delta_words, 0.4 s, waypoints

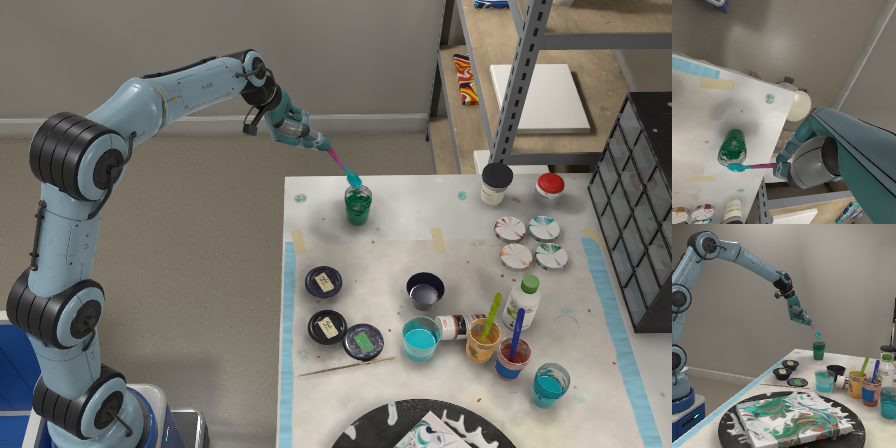R -26 1090 1106, 89 45 -9, -38 82 43, 0, tips 18 48 148, 19 63 149, 8 53 75, -12 51 66, -26 50 61. Camera 2026, 0 78 63, 100 0 0

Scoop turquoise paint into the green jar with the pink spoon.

R right 19 up 5 near 25 tipnear 8 cw 8 tipright 8 open 1t501507498i501493498m500500500r500500500l501500500
